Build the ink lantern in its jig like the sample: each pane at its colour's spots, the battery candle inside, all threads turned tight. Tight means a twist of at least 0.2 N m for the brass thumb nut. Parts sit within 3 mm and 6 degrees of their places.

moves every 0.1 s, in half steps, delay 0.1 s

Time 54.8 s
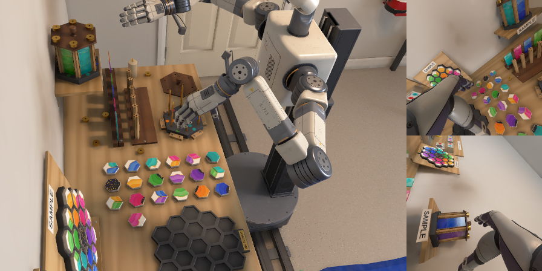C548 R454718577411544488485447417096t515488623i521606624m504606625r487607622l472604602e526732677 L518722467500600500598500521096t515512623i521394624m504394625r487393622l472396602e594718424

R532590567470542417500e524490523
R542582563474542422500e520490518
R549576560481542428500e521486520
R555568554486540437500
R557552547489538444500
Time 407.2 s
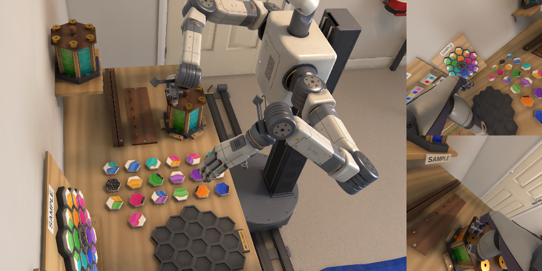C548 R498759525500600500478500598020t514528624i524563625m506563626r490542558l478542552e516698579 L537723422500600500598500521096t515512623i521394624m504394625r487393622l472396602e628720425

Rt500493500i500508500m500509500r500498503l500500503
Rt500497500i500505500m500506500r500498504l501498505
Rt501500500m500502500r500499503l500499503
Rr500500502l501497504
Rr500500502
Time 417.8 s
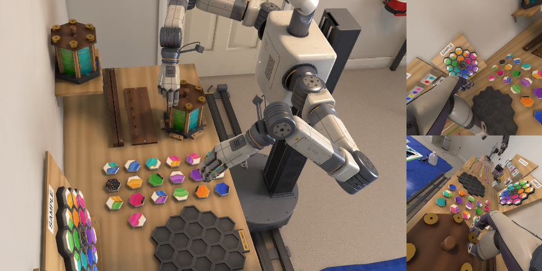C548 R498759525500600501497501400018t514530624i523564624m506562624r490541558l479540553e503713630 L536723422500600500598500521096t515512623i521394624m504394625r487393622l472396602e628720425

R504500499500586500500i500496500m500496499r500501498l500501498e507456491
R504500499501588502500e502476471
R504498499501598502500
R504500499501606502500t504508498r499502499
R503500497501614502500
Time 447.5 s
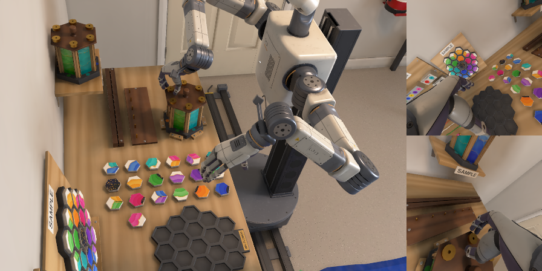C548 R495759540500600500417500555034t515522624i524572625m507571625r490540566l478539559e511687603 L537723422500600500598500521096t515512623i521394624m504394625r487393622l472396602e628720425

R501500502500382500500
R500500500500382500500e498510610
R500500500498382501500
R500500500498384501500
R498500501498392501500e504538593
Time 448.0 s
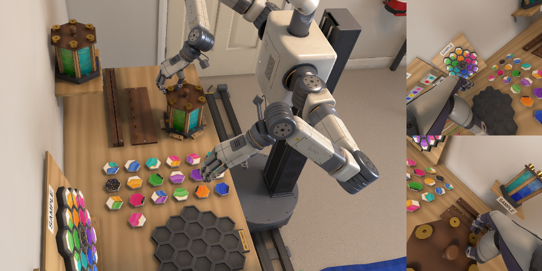C548 R495759540500600501409500459035t515522624i524572625m507571625r490540566l478539559e510689628 L537723422500600500598500521096t515512623i521394624m504394625r487393622l472396602e628720425

R496500501499402498500
R496500501499410498500
R497500499499414498500
R497500499498414501500e487568522
R497500499498412501500e478600504
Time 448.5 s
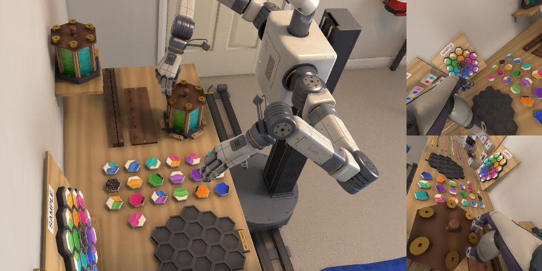C548 R495759540500600501468501405035t515522624i524572625m507571625r490540566l478539559e510699644 L537722422500600500598500521096t515512623i521394624m504394625r487393622l472396602e628720425

R498502501500408500500e474618482
R499502503500400500500
R500502500500392500500
R501500497500384500500t500505500i500493500m500496500
R501500497500382500500i500490500
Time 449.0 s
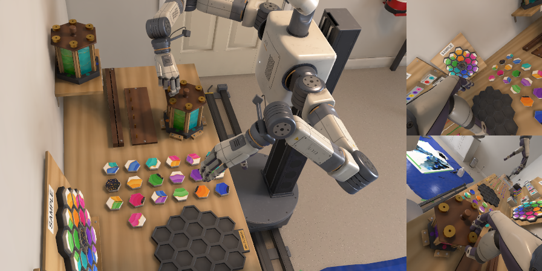C548 R495759540500600500549500413034t515522624i524572625m507571625r490540566l478539559e505721639 L536722422500600500598500521096t515512623i521394624m504394625r487393622l472396602e628720425

R500500500500386500500i499496500m500496500e486508392
R500500500500404500500t500504500i499496500m500495500
R500500500503436501500t500504500
R500500500503492501500t500504500m500496500e498494490
R500500500501544502500t500502500i500500499m499500500
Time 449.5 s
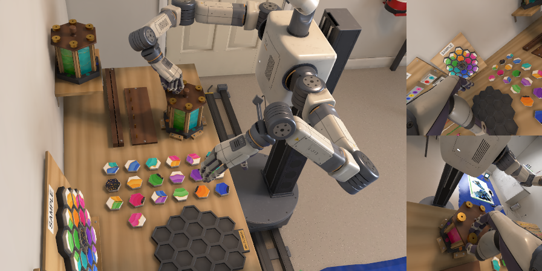C548 R495759540501600500596499471021t516528625i523564625m507564625r490540566l478539559e502724617 L536723422500600500598500521096t515512623i521394624m504394625r487393622l472396602e628720425

R499502503501586502500t500506498i500498499m499499499r500500498l501500499e505496584
R499502503501608502500t501510497i500497499m499497498r500500497l501501497
R498500501500618500500
R499500498498618501500i499495499m500494498r500500497e520468591
R499500498498608501500r500500497l500500498e522446573
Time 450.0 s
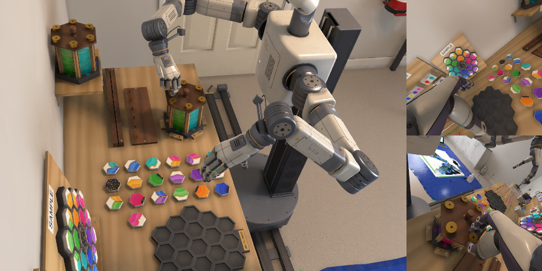C548 R495759540500600501546501411018t515531624i524563625m506564625r490541563l479540556e504722634 L537722422500600500598500521096t515512623i521394624m504394625r487393622l472396602e628720425

R500498500498600501500l500500498
R500500500498594501500m500496499r500500497l500500498
R500500500500592500500l500501498e513440510
R499500498500592500500r500501497l500501498e510428487
R497500499500594500500
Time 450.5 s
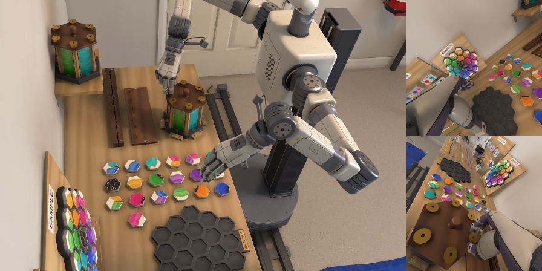C548 R495759540500600501473500404018t515530624i524563625m506564625r490540560l478540554e508709646 L537722422500600500598500521096t515512623i521394624m504394625r487393622l472396602e628720425

R498500501500596500500r500501498l500501498
R498500501500602500500e494460436
R497500499500610500500
R497500499500616500500r500501499
R498500501500622500500t501506499i499497499m500497499e497472386
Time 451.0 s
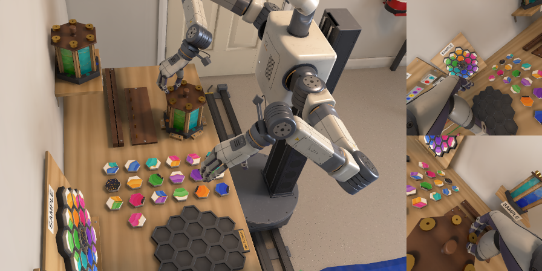C548 R495759540500600500406500465018t515530624i524563625m506563625r490542557l478542551e508697633 L537722422500600500598500521096t515512623i521394624m504394625r487393622l472396602e628720425

R498500501500622500500t501508498i499497499
R500500500501620502500r500501499
R500500500502620499500t501510498i499496499e515486395
R500500500502618499500t502510498m500497499e532460400
R498500501500620500500e533466412
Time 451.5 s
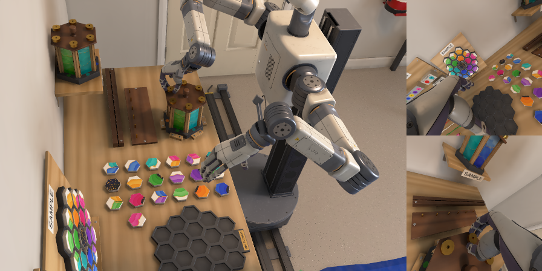C548 R495759540501600500421500562018t514529624i524562625m506563625r490543556l478542551e508693607 L536723422500600500598500521096t515512623i521394624m504394625r487393622l472396602e628720425

R500500500501618502500e504530438
R498500501500604500500t501504499i500498499m500498499
R499502503499578498500t500499500i500499500m500500499e498524473
R501500502500554500500t500497500i500502500m500502500e526460468
R502500499501530502500t501495500i500505500m500504500e529454474
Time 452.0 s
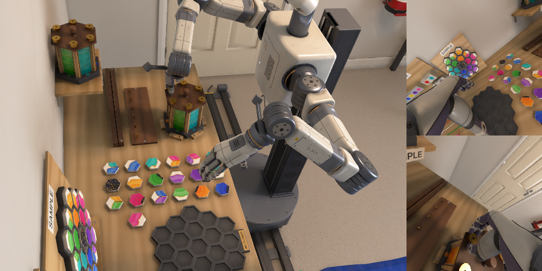C548 R495759540501600500494500600020t512528624i524563625m506563625r490543556l478542551e511695593 L536722422500600500598500521096t515512623i521394624m504394625r487393622l472396602e628720425

R499500498t502493500i500508500m500507501r500499502l500499502
R497502499499502498500m500506500r500499504
R496502501499500498500t501497500r500497505l501498506
Rt501500500r500498506l500499503
R503500501500484500500r500500504e495504508
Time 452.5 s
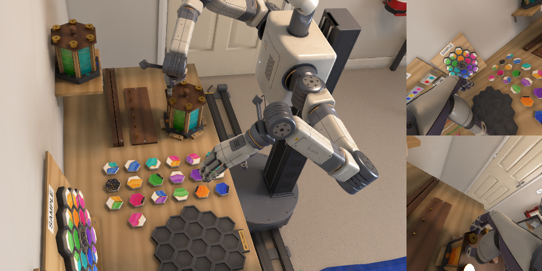C548 R495759540500600500503500600034t514521624i524571625m506571625r490541560l478540555e514689589 L536723422500600500598500521096t515512623i521394624m504394625r487393622l472396602e628720425

R502500499500460500500m501501500r500501504l500500502e485518521
R500500500500428500500r500500502e480520536
R498500501500402500500r500500502
R501500502500388500500r500499501l500500502e496474555
R502500499500384500500
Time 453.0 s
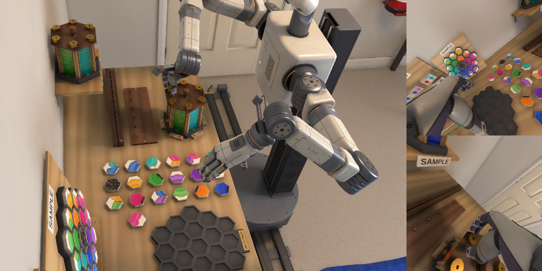C548 R495759540500600500452500588034t515522624i524571625m507572625r490541565l478540558e511692595 L536723422500600500598500521096t515512623i521394624m504394625r487393622l472396602e628720425

R502500499500384500500
R500500500500382500500l501499501e494486590
R499500503500380500500
R499500503500382500500e496506613
R500500500497384499500
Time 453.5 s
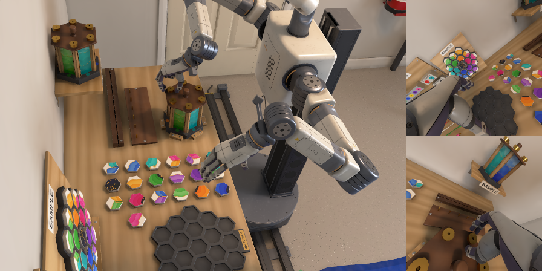C548 R495759540500600501400500506034t515522624i524571625m507572625r490540566l479539560e510687615 L536723422500600500598500521096t515512623i521394624m504394625r487393622l472396602e628720425

R500500500499382498500e501530613
R498500501499388498500
R498500501498398501500
R498500501497408499500e503538557
R498500501499414498500
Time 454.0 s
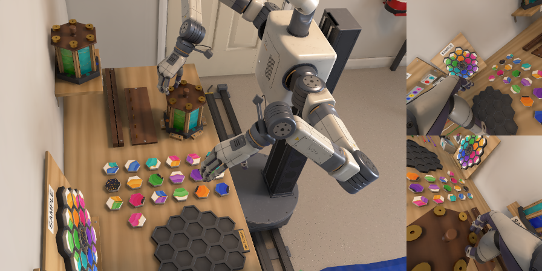C548 R496759540500600501437500423034t515522624i524571625m507572625r490540566l479539560e510694640 L536722422500600500598500521096t515512623i521394624m504394625r487393622l472396602e628720425

R496500500499414498500
R497502499497414499500e481588512
R497502499498408501500e473622491
R499502503500402500500e474618471
R498502501500394500500
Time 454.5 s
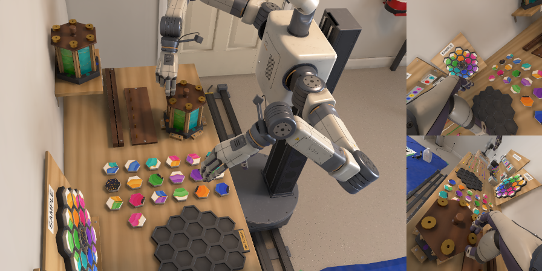C548 R495759540500600500507500400034t515522624i524571625m507572625r490540566l479539560e507711645 L537722422500600500598500521096t515512623i521394624m504394625r487393622l472396602e628720425

R499500498500386500500t500503500i500497500m500497500
R501502497500382500500t500504500i500496500m500491500
R501500497500382500500t500504500m500496500e485508394
R500500500500398500500t500504500i500496500m500496500
R500500500501420502500t500504500i500496500m500497500
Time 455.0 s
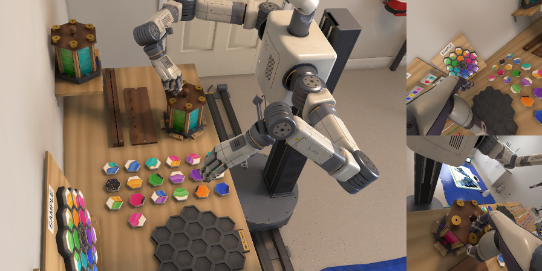C548 R495759540501600499586499448026t515526624i524567625m507566625r490540566l479539560e502724626 L536723422500600500598500521096t515512623i521394624m504394625r487393622l472396602e628720425

R500500500503470501500i500496500
R500500500503522501500t500504500i500497500e499494520
R498500501501572502500t500503500i499500500m499500500
R499500503501602502500t500507498i499499499m499498499r500501498l500500498e507496600
R499500503500616500500t501508498i499497499m499496498r500500497l501500497
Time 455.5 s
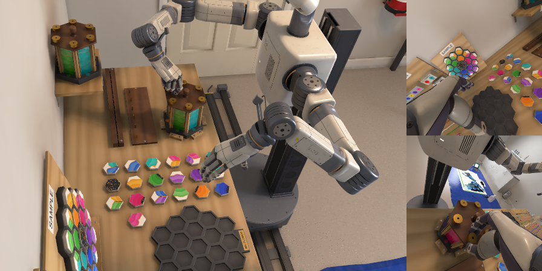C548 R495759540500600500582500443021t515529625i524564625m506564625r490540566l479539560e502723622 L536723422500600500598500521096t515512623i521394624m504394625r487393622l472396602e628720425

R498500501500618500500m500496498e520476602
R500500500498612501500t502508498i499493498m500494498r500500497l501501497e522458584
R500500500498604501500r500500497e522438562
R500500500498596501500i499494499m500495499l500500498
R500500500498594501500t503508498r500500497l500500498
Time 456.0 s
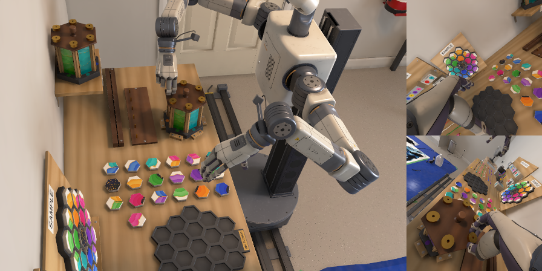C548 R495759540500600501502501400018t514530624i523564625m506562625r491540561l479540555e506716643 L537722422500600500598500521096t515512623i521394624m504394625r487393622l472396602e628720425

R500500500500592500500t503505499i500496499m500498499l500500498e511438500
R500500500500594500500r499501497l500501498
R499500498500594500500m500497499e502442461
R499500498500598500500t502507498i499495499l500501499
R499500498500606500500t502508498m500496499r500501499l500501499
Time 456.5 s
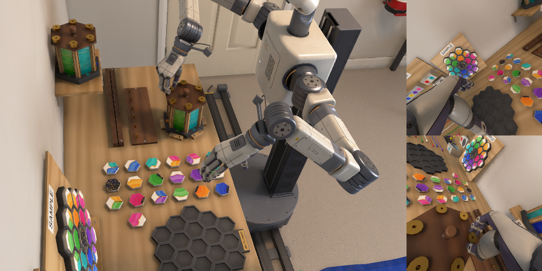C548 R495759540500600500431500428018t515529624i524564625m506562625r490541558l479540553e508702642 L536723422500600500598500521096t515512623i521394624m504394625r487393622l472396602e628720425

R499500498500616500500t502509498i499494499
R499500498501620502500r500501499l500501499e495470386
R499500498502620499500r500501499
R499500498502620499500i499496498m500498499e503488385
R499500498502620499500e511488391
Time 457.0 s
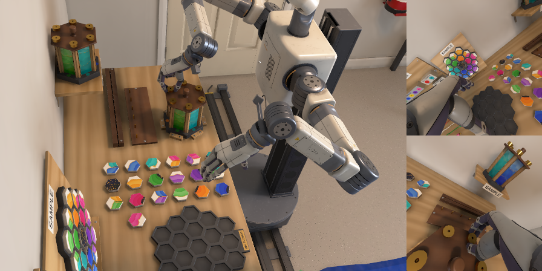C548 R495759540500600499401500517018t514529624i524562625m506561625r490542556l478542551e507694620 L537722422500600500598500521096t515512623i521394624m504394625r487393622l472396602e628720425

R499500498502620499500e528464395
R499500498502622499500t505510497i499497499r500501499e533462403
R499500498500622500500
R499500498500614500500t504507499i499498500e494548451
R497500499499590498500t500501500i500499500m500499500r500499500
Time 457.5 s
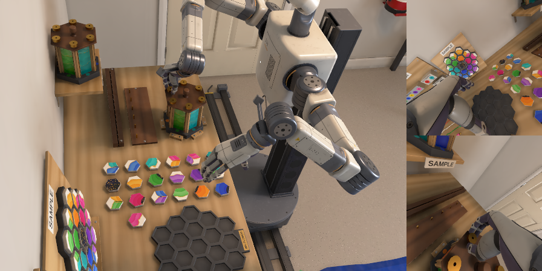C548 R495759540499600500463500593018t514529624i524563625m506562625r490543556l478542551e512689596 L537722422500600500598500521096t515512623i521394624m504394625r487393622l472396602e628720425

R498502501500566496500t499498501i500501500m500501500e514492469
R498500501501542497500t500496500i501503500m500503500e531452469
Rt502494500i500507500m500508500r500500501l500500501
Rt504494499m500508500r500498503l501498503
Rt503496500i500505500r500499506l500499503
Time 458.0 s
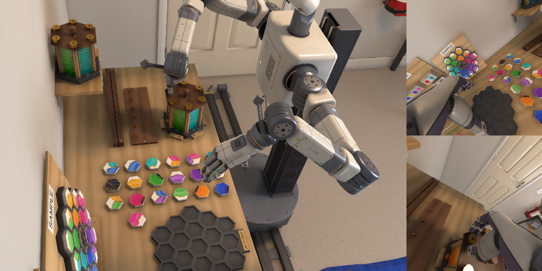C548 R495758540499600501503499600028t513524624i524567625m506567625r490542556l478542552e514689589 L537723422500600500598500521096t515512623i521394624m504394625r487393622l472396602e628720425

Rt502499500r500499504l501498505
Ri500502500r500500503
Rr500500502l500500503
R503500497t500501500r500500502l500500502
R503500497r500500502l500500502
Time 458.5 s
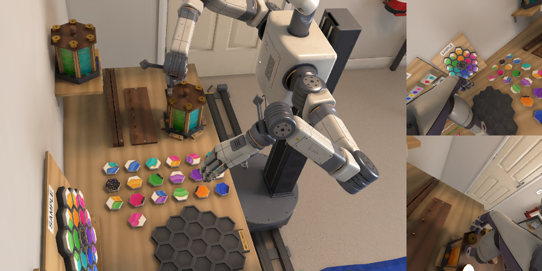C548 R495759540500600501503499600035t515522624i524571625m506571625r490540562l478540557e514689589 L537722422500600500598500521096t515512623i521394624m504394625r487393622l472396602e628720425

Rr500500502
Rr500500502
Rr500500502
hold
R500500500500494500500
R500500500500470500500l500499501e489510517
R501500502500442500500e478526532
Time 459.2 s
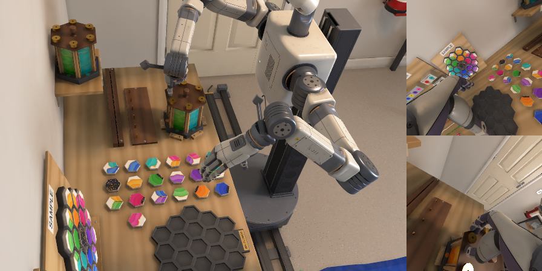C548 R496759540500600501502499600034t515522624i524571625m506571625r490540566l478540559e515689589 L536722422500600500598500521096t515512623i521394624m504394625r487393622l472396602e628720425

R500500500498412501500
R498500501498394501500e493480550
R500498500500384500500
R503500501500382500500
R501500502500382500500e495482586
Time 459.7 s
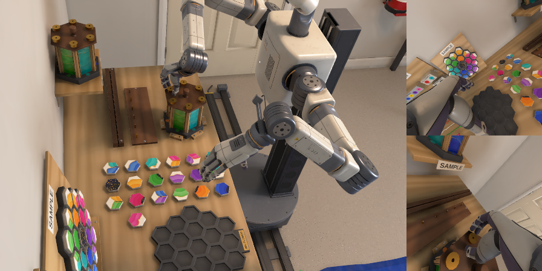C548 R495759540500600500434500575034t515522624i524571625m506571625r490540566l478539560e511688600 L536722422500600500598500521096t515512623i521394624m504394625r487393622l472396602e628720425

R498500501500382500500
R498500501500382500500
R502500499500382500500e496518613
R501500502500384500500
R499500503500384500500e504532606
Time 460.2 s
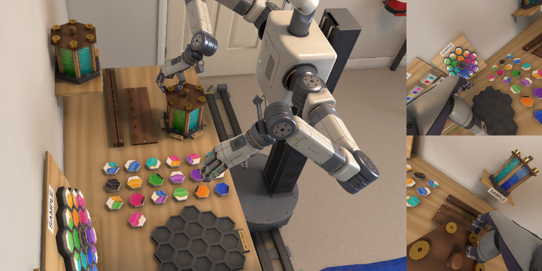C548 R496759540500600500401500484034t515522624i524571625m506571625r490540566l478539560e510688624 L536723422500600500598500521096t515512623i521394624m504394625r487393622l472396602e628720425

R498500501499394498500
R498500501499404498500
R497500499497410499500
R497500499497414499500
R497500499499416498500e486572518
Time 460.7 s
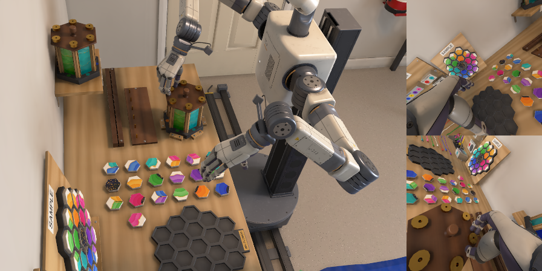C548 R496758540500600501451501413034t515522624i524571625m506571625r490540566l478539560e510697643 L536722422500600500598500521096t515512623i521394624m504394625r487393622l472396602e628720425

R497500499500412500500e477606500
R498502501500406500500e474616476
R499504503500398500500
R500502500500388500500
R499500498500384500500t500505500i500491500m500496500
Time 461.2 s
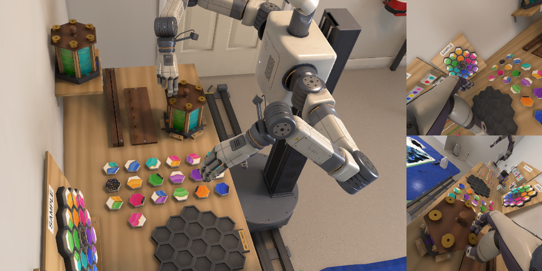C548 R496759540500600500526500403034t515522624i524571625m506571625r490540566l478539560e505719641 L536723423500600500598500521096t515512623i521394624m504394625r487393622l472396602e628720425

R501500497500380500500
R502500499500390500500i500496500m500496500e488504397
R500500500500410500500t500504500i500497500m500496500
R500500500503448501500t500499500m500496500
R500502500503502501500t499500500i500500501m500498500
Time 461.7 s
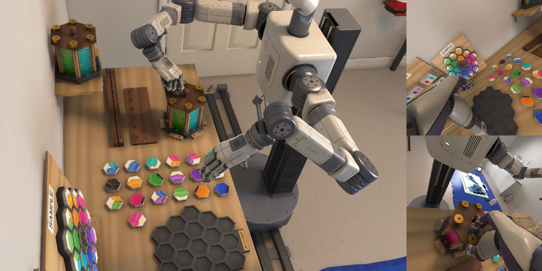C548 R496758540501600499593499462024t515527624i524564625m506567625r490540566l478539560e502724619 L536723422500600500598500521096t515512623i521394624m504394625r487393622l472396602e628720425

R500500500503554503500t500504499i499500500l501501499e501496551
R499500503501592502500t500510498i499498499m500499499r500500497l501500497
R499500503501610502500t501511498m500498499e511490605
R501500502500618500500t502510498i500496499m500497499l501500497 Le497500499
R502498499498614501500i500495499m500497499r500500497l501500497e521462586
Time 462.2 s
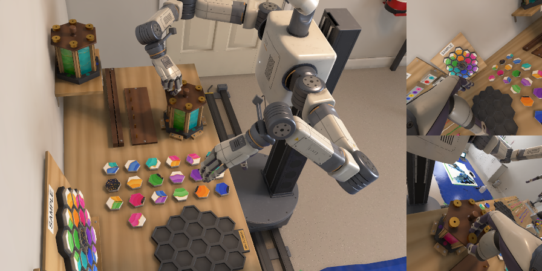C548 R495759540500600501568501426019t513529624i523563625m506564624r490540564l479539558e503723630 L536723422500600500598500521096t515512623i521394624m504394625r487393622l472396602e628720425

R504500499498606501500i499494498m500496499e522444569
R502498499498600501500r500500497l500500498
R502498499498596501500t504509498i499495499r499500497l500500498
R504498499498594501500l500500498
R504500499500594500500r500501497l500501498e508432488
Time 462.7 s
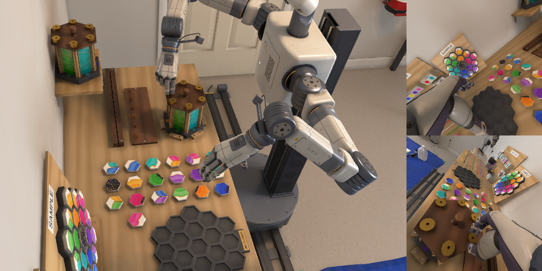C548 R495759540500600501485501401018t513530624i523563625m506563624r491540560l479539554e507711645 L536722422500600500598500521096t515512623i521394624m504394625r487393622l472396602e628721425

R503500497501594502500
R503500497501596502500
R503500497501602502500e494458429
R501500497501612502500r499501499l500501499
R501500497501618502500e495462388
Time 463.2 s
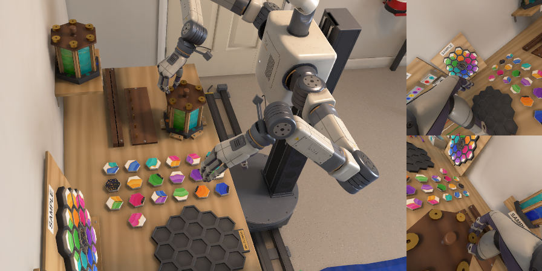C548 R495759540501600500418501443018t513530624i524563625m506563625r491541557l479540552e508699637 L536722423500600500598500521096t515512623i521394624m504394625r487393622l472396602e628720425

R501500497501620502500
R501500497503618501500e502484383
R501500497503618501500t504509498i499494498r500502499l500501499
R501500497503618501500e523472393
R501500497503620501500e536454398
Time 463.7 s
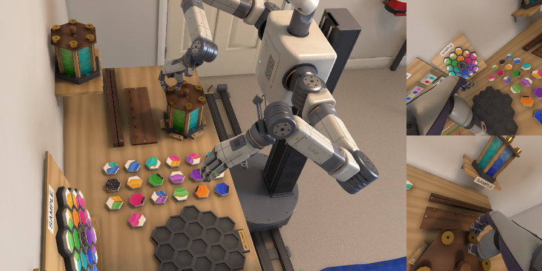C548 R496759540501600499408501539018t513530624i524563625m506563625r490542556l478541551e507694611 L536722422500600500598500521096t515512623i521394624m504394625r487393622l472396602e628720425

R501498497503622501500
R499498498501620502500t504507498i499495499m500497499e497542443
R498500501500600500500t501503499i500497499m500499499
R498500501502576499500t499498500i500499500m500500499e509504469
R500500500502550499500t499497500i500502500m500503500e535448463
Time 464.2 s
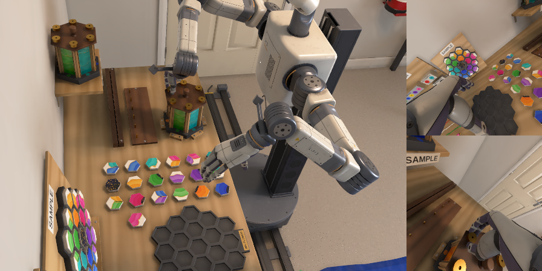C548 R496759540500600500480500598019t514530624i524564625m506563625r490543556l478542550e510695594 L536723422500600500598500521096t515512623i521394624m504394625r487393622l472396602e628720425

R502498499501526502500t500495500i500505500m500505500
Rt502493500i500509500m500507501r500498504l501498502
Rr500499503l501498505
Rt501497500i500504500r500498507l500498504
R498500501r500500504l500499506
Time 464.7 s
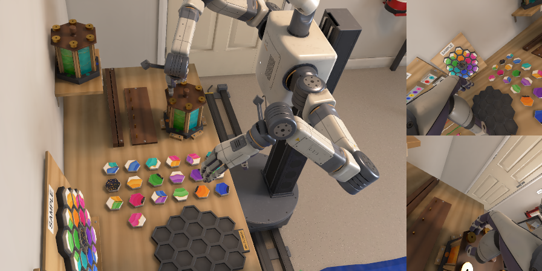C548 R496759540500600500503500600033t514522624i524571625m506570625r490542558l479540552e515689589 L537723422500600500598500521096t515512623i521394624m504394625r487393622l472396602e628720425

Rm500501500r500500504
R500500500500490500500r500500502l501500504
R500502500500466500500r500500502e488514518
R500500500500436500500e476528533
R500500500500408500500r500499501e482506543
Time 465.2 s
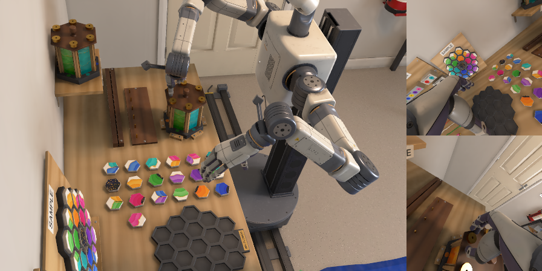C548 R496759540500600500494500600035t514521624i524572625m506572625r490542564l479539559e514689590 L536723422500600500598500521096t515512623i521394624m504394625r487393622l472396602e628720425

R500498500500390500500r500499501
R500498500500384500500t501501500e500466562
R502500499500382500500r500499501
R500500500500384500500
R500500500500382500500e492494602
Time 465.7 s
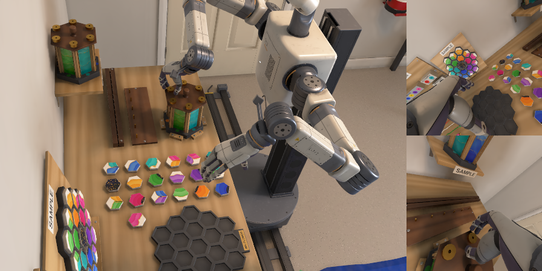C548 R496759540500600500418500557035t515522624i524572625m506572625r490541565l479539559e511687604 L537723422500600500598500521096t515512623i521394624m504394625r487393622l472396602e628720425

R499500503500382500500
R501500502500384500500e497516615
R501500502499382498500
R498500501499386498500e502538604
R498500501497398499500
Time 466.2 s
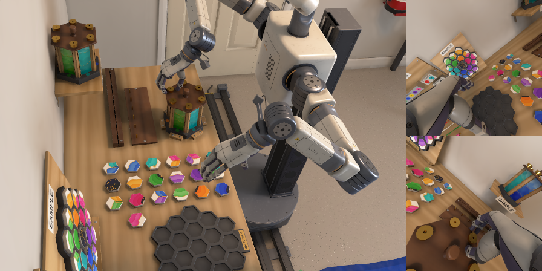C548 R496759540500600501408500460034t515522624i524572625m506572625r490540566l479539559e510689630 L537723422500600500598500521096t515512623i521394624m504394625r487393622l472396602e628720425

R498502501497406499500
R497500499499412498500
R496500500500414500500
R497500499500414500500e484576515
R499502498499410498500e475612497
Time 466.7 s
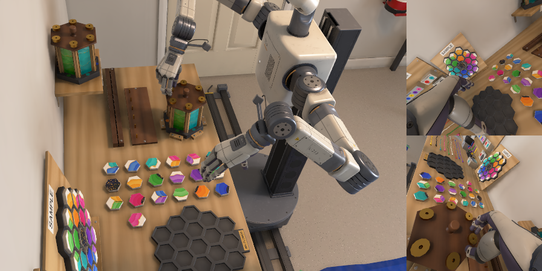C548 R496758540500600501466501406034t515522624i524572625m506572625r490540566l479539559e510700644 L537722422500600500598500521096t515512623i521394624m504394625r487393622l472396602e628720425

R498502501499406498500e474618478
R499502503500396500500 Le498500501
R500502500500388500500i500499500m500499500
R501502497500382500500t500504500i500495500m500495500e479528407
R499500496500380500500
